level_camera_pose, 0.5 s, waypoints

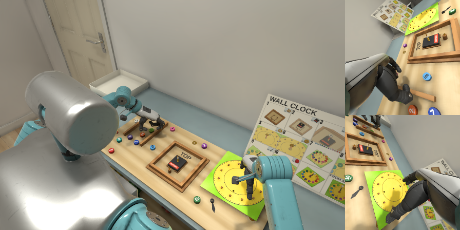R 221 652 451, 0 100 0, 9 0 100, 96, tips 15 -12 123, 21 106 124, 4 106 125. L -126 719 785, 0 100 -1, -100 0 -8, 26, tips 16 -18 107, 16 -74 107, 6 -44 74. Base. Camera 801, -3 62 78, 100 4 0
R555663363500600500509500600096t500500500i500500500m500500500 L469680446500600499400500492026t500500500i500500500m500500500 B500500500

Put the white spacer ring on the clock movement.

L451685469500600500423500436020t501496500i500503500
